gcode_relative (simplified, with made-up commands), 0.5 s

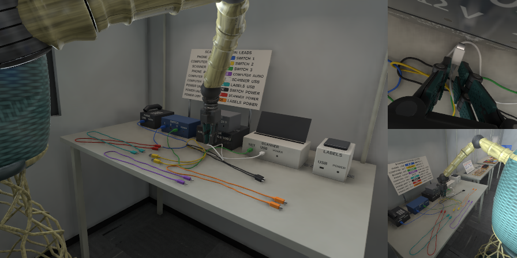R 807 -160 835, 9 1 -100, 6 -100 -1, 16. Base. Camera -67 -806 1188, 73 62 -27, 66 -75 4

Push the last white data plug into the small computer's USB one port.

G91 G1 X0.8 Y0.8 Z-4.1 A0.0 B0.0 C0.0 S0.4
